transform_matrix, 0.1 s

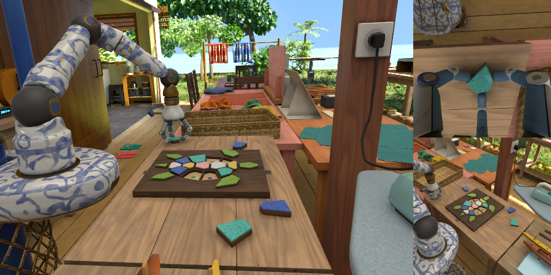R 333 402 7, 1 0 -100, 54 84 0, 45, tips 0 -31 133, 26 15 133, -27 15 132. Base. Camera 578 -705 348, -10 95 -28, 100 9 -4
matrix: -0.841 0.542 0.006 0.333 0.542 0.841 -0.001 0.402 -0.006 0.003 -1.000 0.007; gripper: 0.045; thumb: 0.000 -0.031 0.133; index: 0.026 0.015 0.133; middle: -0.027 0.015 0.132
base: 0.000 0.000 0.000

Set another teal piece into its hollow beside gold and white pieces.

matrix: -0.841 0.540 0.009 0.333 0.540 0.841 0.001 0.402 -0.007 0.005 -1.000 0.007; gripper: 0.038; thumb: 0.000 -0.028 0.133; index: 0.022 0.013 0.132; middle: -0.023 0.013 0.132
